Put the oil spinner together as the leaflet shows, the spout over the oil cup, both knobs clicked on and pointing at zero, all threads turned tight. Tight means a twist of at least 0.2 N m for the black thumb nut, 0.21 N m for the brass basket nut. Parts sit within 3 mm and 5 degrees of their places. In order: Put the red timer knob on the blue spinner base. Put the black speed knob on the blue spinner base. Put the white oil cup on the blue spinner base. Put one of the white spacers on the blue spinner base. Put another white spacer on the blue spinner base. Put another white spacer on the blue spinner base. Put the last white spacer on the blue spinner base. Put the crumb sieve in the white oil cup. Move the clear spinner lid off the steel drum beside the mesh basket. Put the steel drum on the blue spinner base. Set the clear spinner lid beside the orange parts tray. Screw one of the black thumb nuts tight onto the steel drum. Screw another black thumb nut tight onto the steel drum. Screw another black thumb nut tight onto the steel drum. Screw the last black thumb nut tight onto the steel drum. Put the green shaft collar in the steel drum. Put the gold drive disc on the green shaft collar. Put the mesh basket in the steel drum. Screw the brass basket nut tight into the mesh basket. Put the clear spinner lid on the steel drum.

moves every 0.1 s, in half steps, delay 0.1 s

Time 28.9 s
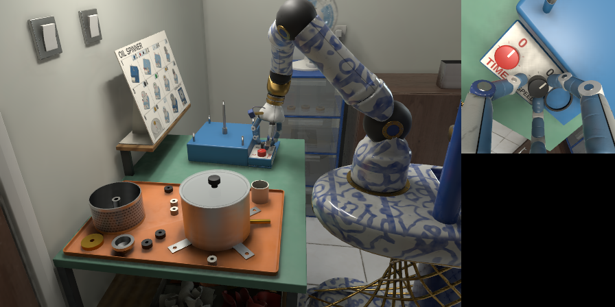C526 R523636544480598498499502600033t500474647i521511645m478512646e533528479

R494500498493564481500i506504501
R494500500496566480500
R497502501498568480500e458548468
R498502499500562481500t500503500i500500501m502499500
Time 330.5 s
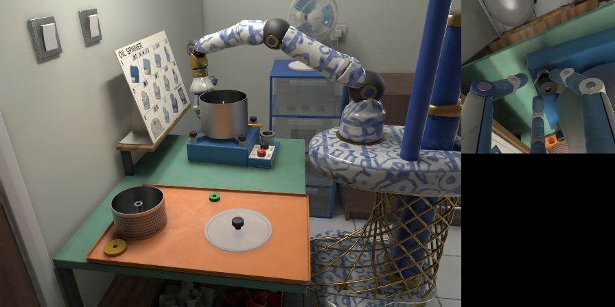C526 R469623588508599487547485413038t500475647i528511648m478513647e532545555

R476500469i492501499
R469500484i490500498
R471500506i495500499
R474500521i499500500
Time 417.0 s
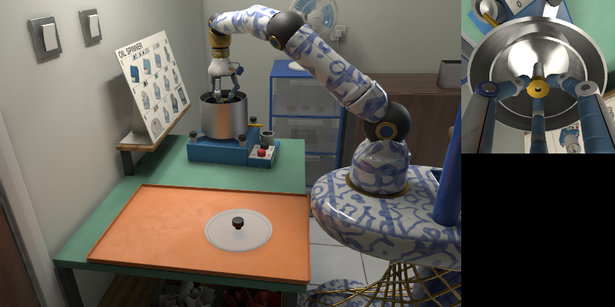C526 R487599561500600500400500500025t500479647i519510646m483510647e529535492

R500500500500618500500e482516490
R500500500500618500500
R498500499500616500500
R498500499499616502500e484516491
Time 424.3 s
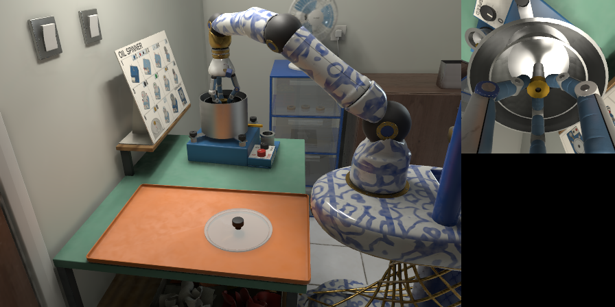C526 R487600561500600500410500544025t500479646i518510646m483509647e528537490

R498500499500618500500
R498500499500618500500
R498500499500616500500e484518491
R498500499500616500500
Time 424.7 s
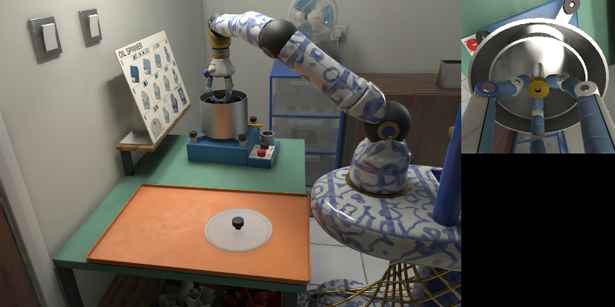C526 R487600561500600500475500597025t500479646i518510646m482510647e524540489

R500500500500616500500
R500500500500616500500e487518494
R500500500500618500500i488494494m514490492
R500500500500618500500
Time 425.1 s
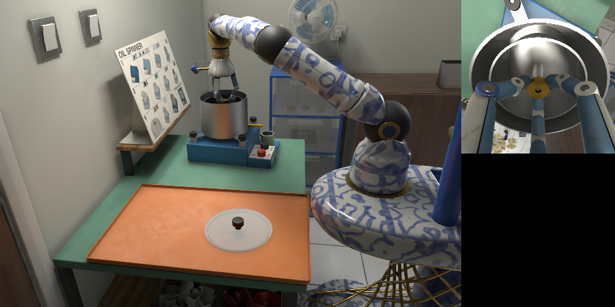C526 R487600561500600500557500582025t500480646i518510646m482511647e521544488

R500500500500616500500e487518494
R500500500501616498500
R500500500501618498500
R500500500500618500500i487495494m513489493
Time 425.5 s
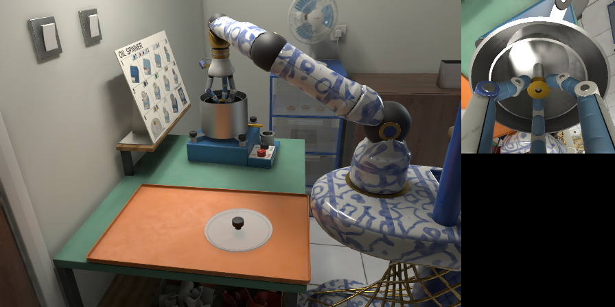C526 R487600561500600500599500511025t500480646i518510646m482511646e519547487

R500500500500616500500e490518497
R500500500500616500500
R500500500500610500500
R501500498500570500500
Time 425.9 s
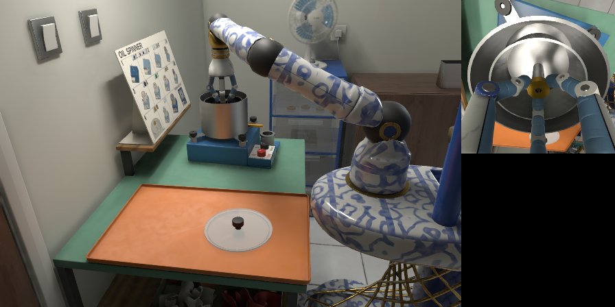C526 R487600561500600500574500432025t500480646i518510646m482510647e517550487

hold
R500500500500504500500
Ri486496495
Rt500509497i489497496m511490494
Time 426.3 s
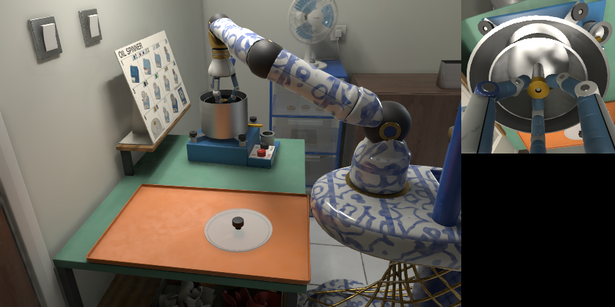C526 R487600561500600500558500418025t500480646i518510646m482510647e517550487

Rt500506498i493499498m506493497
Rt500502499i498499499m502498499
Rt500500499i501500500m500501500
Rt500499500m499501500
Rt500498500i501501500m499501500
Rt500498500i502501500m498501500
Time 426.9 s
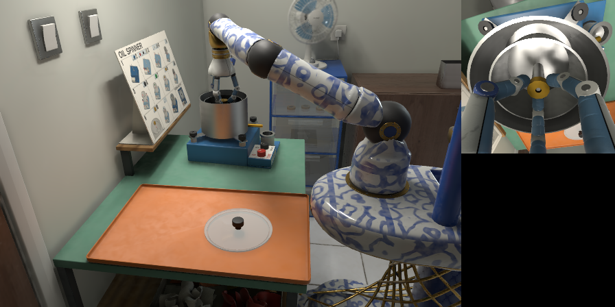C526 R487600561500600500558500419030t500477646i520511647m480511647e517550487

Rt500497500i503502500m497501500
Rt500498500
R500498500m498501500
Rt500499500
R500498500500492500500i500501500
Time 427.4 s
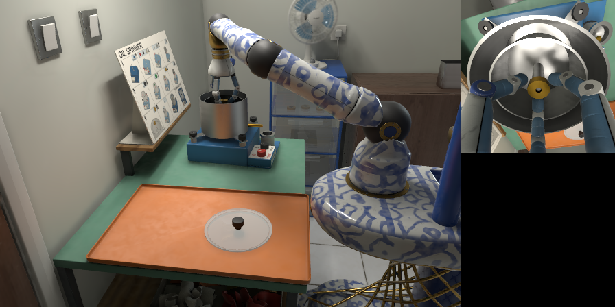C526 R487600561500600500558500419035t500475646i523512647m477513647e517550487

R500500500500452500500t500499500e500500500
R500500500500410500500
R500498500500388500500
R502498501500384500500e508486500
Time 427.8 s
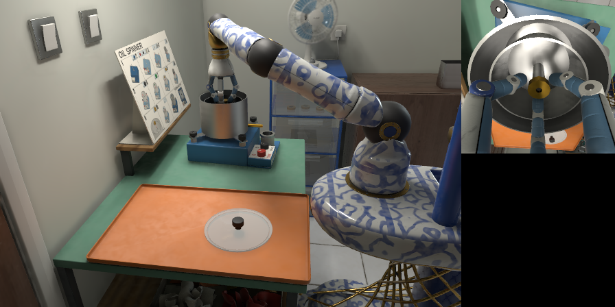C526 R487600561500600500592500461036t500474646i523513647m477513647e518549487

R502498501500384500500
R500500500500384500500
R500498500500384500500e510484501
R501498498500384500500
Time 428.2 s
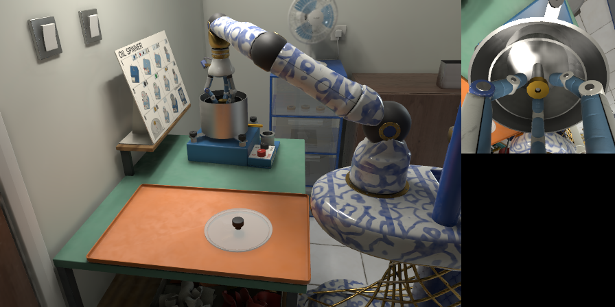C526 R487599561500600500590500543036t500474646i523513647m477513647e520545487

R500500500500384500500
R500498500499384502500e511486504
R500498500500384500500
R500500500500384500500
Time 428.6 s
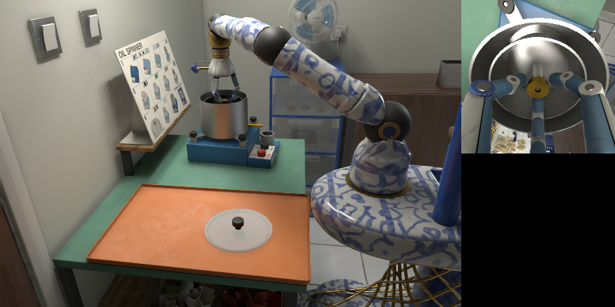C526 R487599561500600500526500596036t500474646i523513647m477513647e523542488

R500500500500384500500
R500498500500384500500e513486506
R500498500500384500500
R500498500500384500500
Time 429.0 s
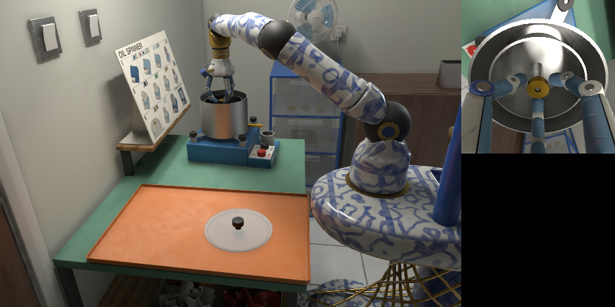C526 R487599561500600500445500583036t500474646i523513647m477513647e526539489

R500500500500384500500
R500500500500384500500e512490508
R500500500500384500500
R500498500500384500500
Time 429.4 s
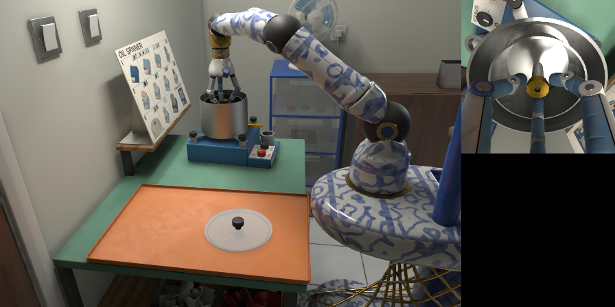C526 R487600561500600500401500513036t500474646i523513647m477513647e529536491

R500498500500384500500
R500498500500384500500t500502500i497498500m504498500e512490508
R500498500500384500500t500505500i495497500m505497500
R500500500500384500500m505497499
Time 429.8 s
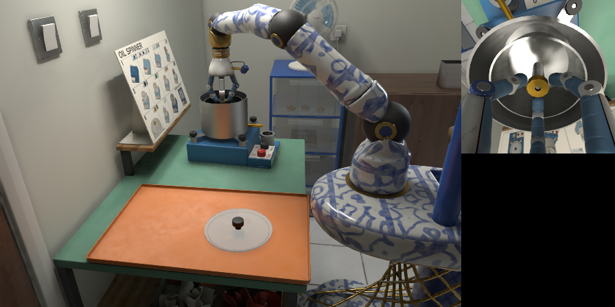C526 R487599561500600500425500434031t500476646i521512647m480512647e532534493

R500500500500384500500t500502500i495497499m506497499
R500500500502400501500i498499499m502499499
R502500501502480501500t500504498i494495497m506497497
R502500501500564500500t500509496i489491494m510494495e487506490
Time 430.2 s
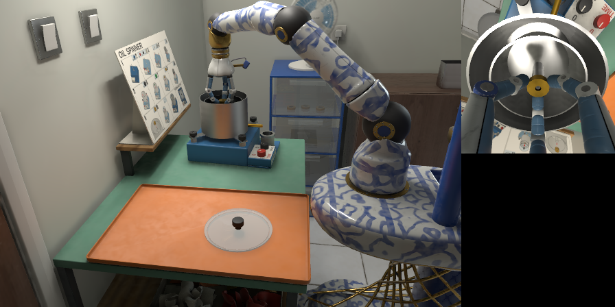C526 R487599561500600500473500404027t500478646i518512647m482510647e535532495

R500500500500608500500t500511495i486489492m514492493
R500498500500618500500t500510496i487491493m513491493
R502498501500618500500
R502498501500616500500m511490494
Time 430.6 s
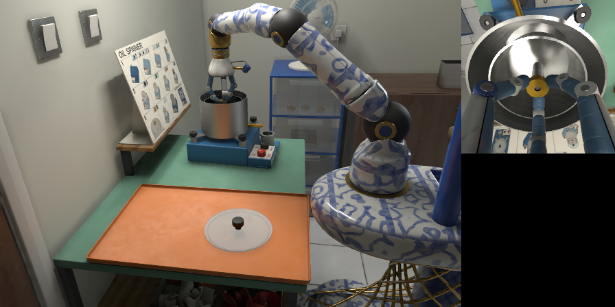C526 R487600561500600500411500454025t500479646i518510646m484511646e531534493

R500498500500618500500e480516490
R500498500498618499500
R501498498498616499500
R503500499500616500500
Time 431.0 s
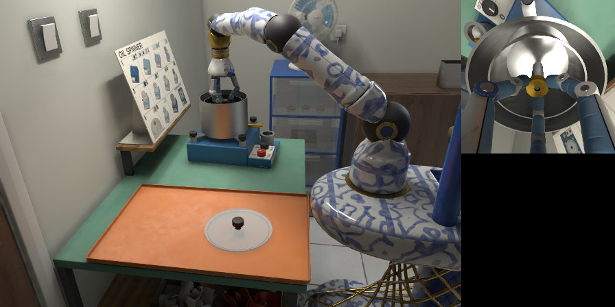C526 R487600561500600500407500537025t500478646i517510646m483510646e528537491

R501500498500618500500e483516488
R501500498500618500500
R501500498500616500500
R501500498500616500500
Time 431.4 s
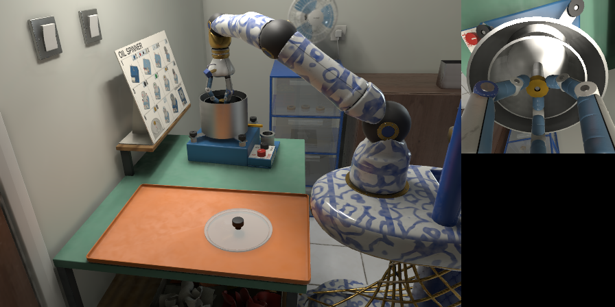C526 R487600561500600500467500594025t500479646i517510646m483510646e525540489

R499500497500618500500e484518491
R499500497500618500500i488492494m511489493
R499500497500616500500
R499500497500616500500e487518494
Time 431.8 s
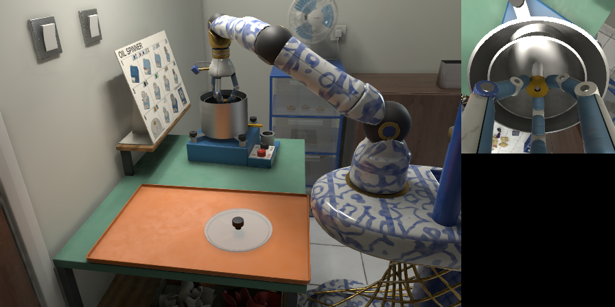C526 R488600561500600500550500587025t500479646i518510646m483510646e522543488

R498500499500618500500
R496500499502618501500
R496500499502616501500m510487493e485518493
R496500499500616500500i486495494m508485493
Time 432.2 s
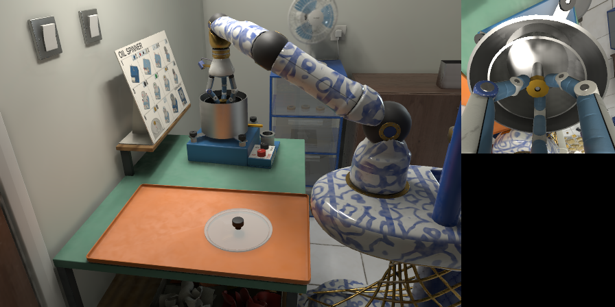C526 R488600561500600500598500519025t500478646i519507646m485513646e519547487

R497500501500618500500i485497494m507483493
R501500503500612500500i482499493
R500500500500570500500i483502494m511485493
R498500499500528500500i482506495m509483493
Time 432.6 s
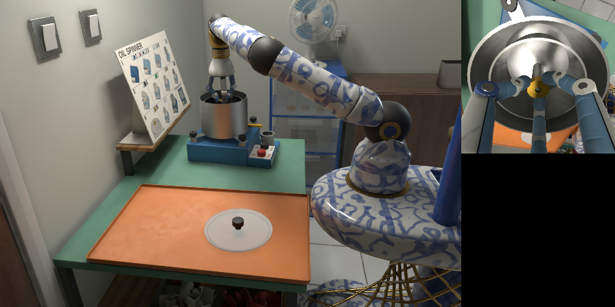C526 R487600561500600500587500450025t500480645i520502646m484513646e518549487

hold
R501500498i482508494
hold
hold
R501500498500494500500t500506498i487502496m509489495e496506499
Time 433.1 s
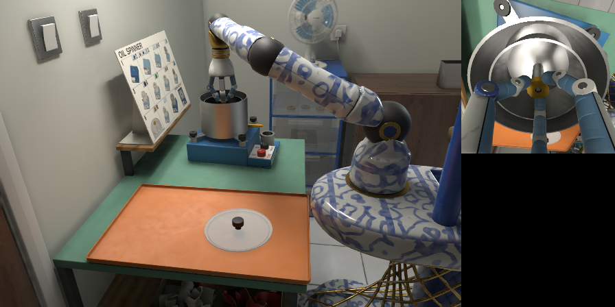C526 R487600561500600500585500448025t500480645i520503645m484514646e518549487

R499502497500490500500t500502499i495501499m502495498
Rt500499500i501500500m499500500
R500502500500496500500t500499500i501501500m499501500
R500502500500486500500t500498500i501502500m498501500
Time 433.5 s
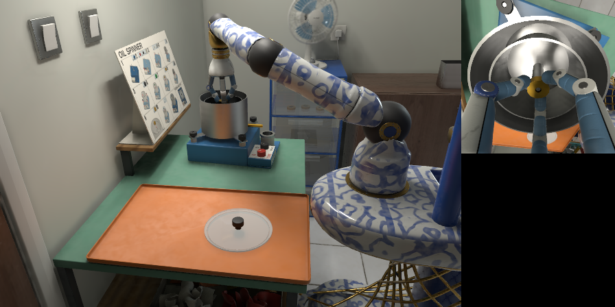C526 R487600561500600500588500452027t500479646i522502646m483514646e518550487

R500500500500472500500t500498500i501502500m498501500
R501500498500446500500t500494500i505506500m494502500
R500498500500422500500i505508500m494501500
R500498500500414500500t500496501i502508501m495500500e506490500
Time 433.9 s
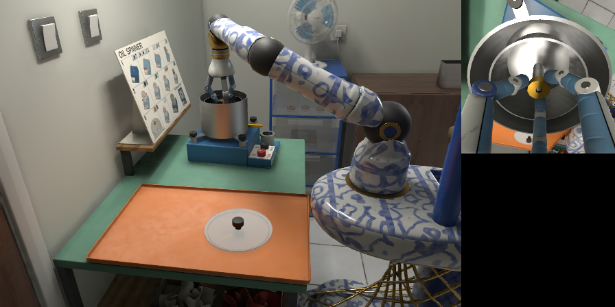C526 R487600561500600500598500480035t500474646i525506646m479516646e519548487

R502498501502422501500t500502501i495504501m502496500
R500500500500452500500t500504501i495502501m503496500
R500498500500482500500t500505500i495499500
Rt500506500i495498500m504497500
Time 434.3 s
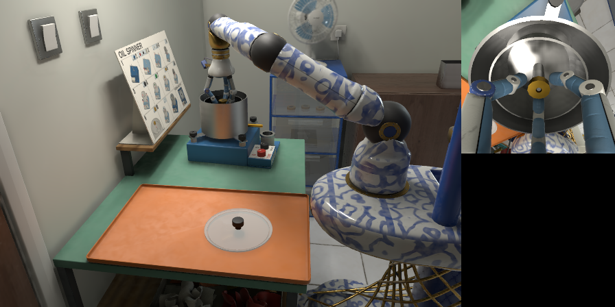C526 R487600561500600500597500525034t500475647i522513647m479513646e519546487

Rt500506500i495497500m504497500
R500500500t500505500i495497500m501499500
Rt500506497i492495496m508495496
Rt500519489i477486485m524486485
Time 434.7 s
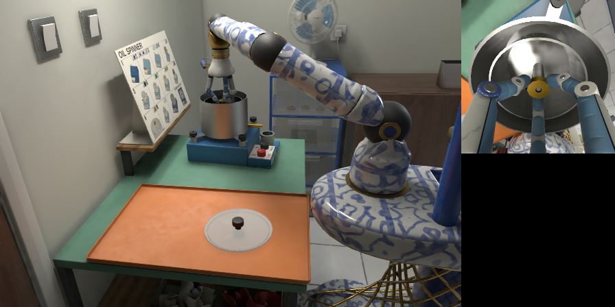C526 R487600561500600500597500525027t500480647i519511647m480512647e519546487

Rt500525485i470483478m531482479
Ri471483480
R500498500500502500500t500523487m529484481
R500498500500514500500
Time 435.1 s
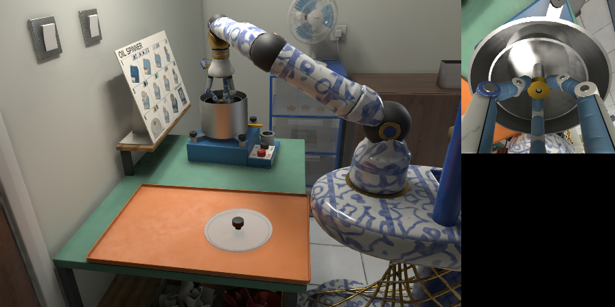C526 R487600561500600500597500524024t500481646i517511646m482510646e519546487

R500498500500524500500
R502498501500522500500
R501498503500514500500t500526485i467482475m531481477
R501498503500510500500t500529482i463481471m533479473
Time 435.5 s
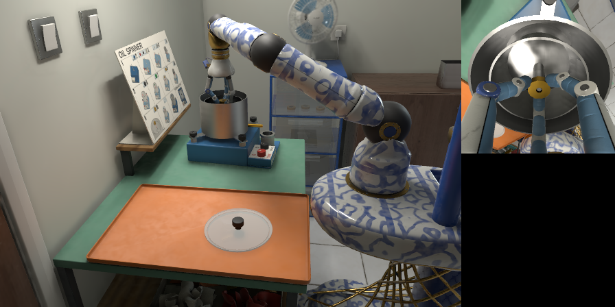C526 R487600561500600500599500511023t500481646i519509646m484512646e519547487

R501498503500510500500t500531479i460480466m535477469
R501498503500510500500
R501498503500510500500t500531480i459481467m534477470
R501498503500510500500i459482467
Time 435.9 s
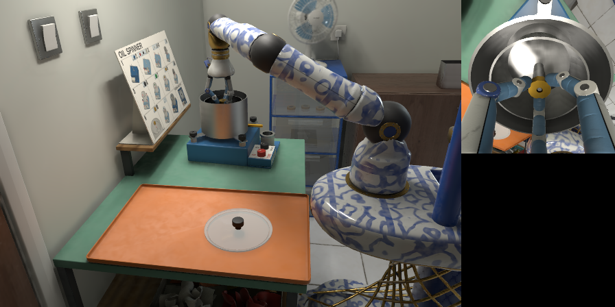C526 R487600561500600500600500505023t500482645i520508646m485511645e519547487

R501498503500510500500
R501498503500510500500
R501498503500510500500
R503498505500510500500
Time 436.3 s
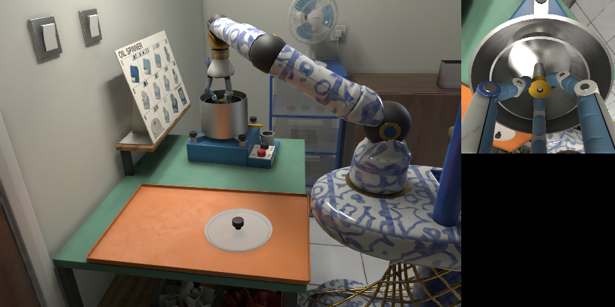C526 R487600560500600500600500499023t500482645i521508646m485511645e519547486

R503498505500510500500i457484466m532476471
R503498505500510500500
R503498505500510500500
R503498505500512500500
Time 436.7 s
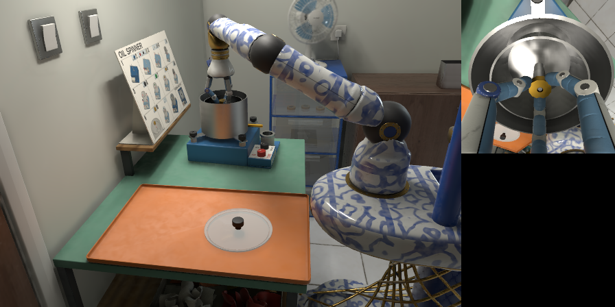C526 R487600561500600500600500493023t500482645i521508646m485511645e519547486

R503498505500512500500
R503498505500512500500t501530481i456485466m531475472
R503498503500510500500e496508501
R503498503500510500500
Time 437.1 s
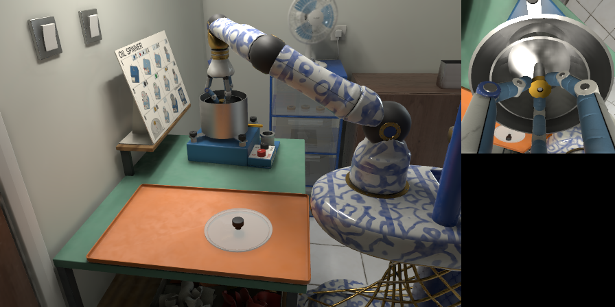C526 R487600561500600500599500487023t500482645i521508646m485510645e518548486

R503498505500512500500t501530481i455486466
R503498505500512500500
R503498503500512500500
R503498503500512500500
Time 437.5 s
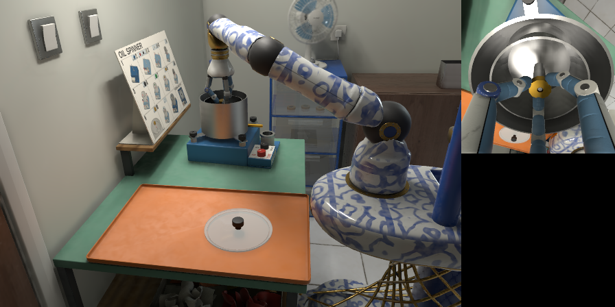C526 R487600561501600500598499481022t500482645i521508646m485510645e518549486

R503498503499512502500t501530481i455486465
R503498503499512502500t501530481i455487465
R503498503500510500500t501530481
Rt501530481
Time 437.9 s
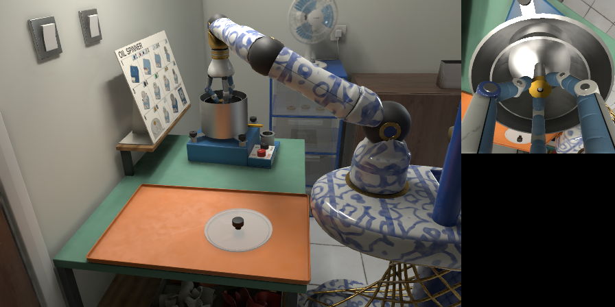C526 R487600561500600500597500475022t500482645i521508646m485510645e518549487

R505498504500506500500t501530481
Rt502530481i454487464
Rt502530481
R505498504500502500500t501523487i461486473m526482481
R503498503500498500500t500508496i486496494m510493495
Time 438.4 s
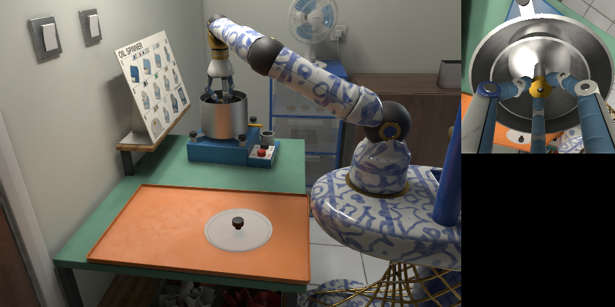C526 R487600561500600500597500475022t500482645i521508646m485510645e518549486

R503498503500494500500t500499500i500500501m500500501
Rt500499500i501501500m499500500
Rt500499500i501501500m499501500
R503500503500500500500t500499499i501501499m499501499
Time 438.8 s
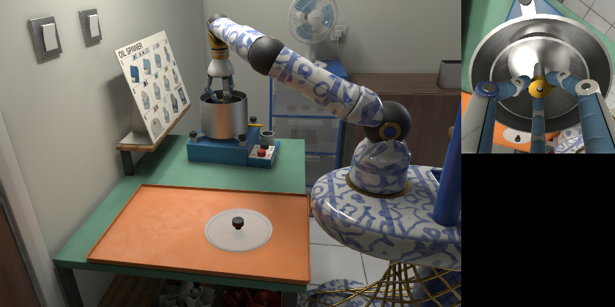C526 R487600561500600500598500478028t500479646i522509647m482510646e518549487

Rt500495499i504503499m496503499
R502500501t500493500i503504500m494504500
Rt500493500i502504500m494504500
Rt500496501i501503501m496502501
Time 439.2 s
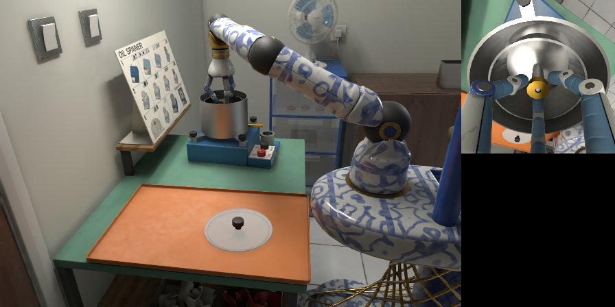C526 R487600561500600500598500478038t500473646i525512646m477514646e518549487

Rt500499501
R501488498i500501500
R500466494500498500500
R502448480500492500500t500501500i499500500m501499500
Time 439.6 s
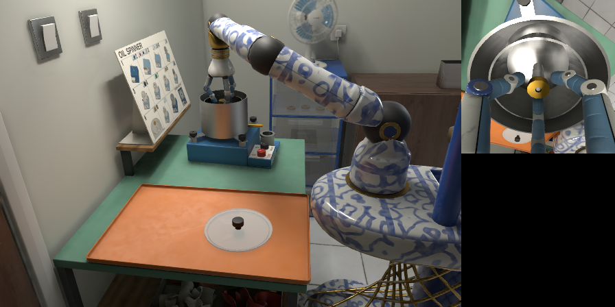C526 R487598561500600500598500478042t500471647i525514647m474515646e519547487

R505442458500484500500
R506450428500472500500
R508470402500462500500e506462401
R507492385498456499500
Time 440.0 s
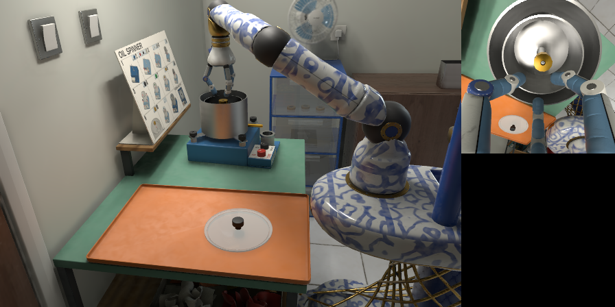C526 R488587550499600500600501494041t500472647i525514647m475514646e521539473

R507512378499454497500
R511524378499452497500
R510532380499452497500e536478392
R510538382499454497500e538486399
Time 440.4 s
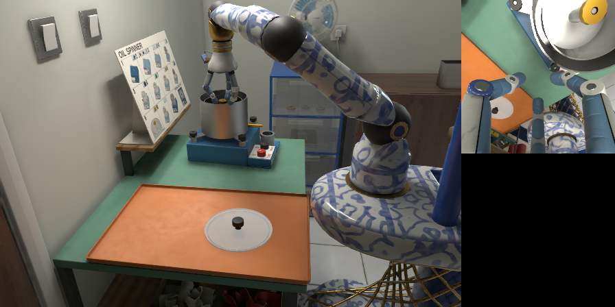C526 R490590524499600500596501527040t500472647i525514647m475514646e527532449

R507544383499454497500
R509546383499454497500
R511548386499456497500
R510550388498458499500e550496428
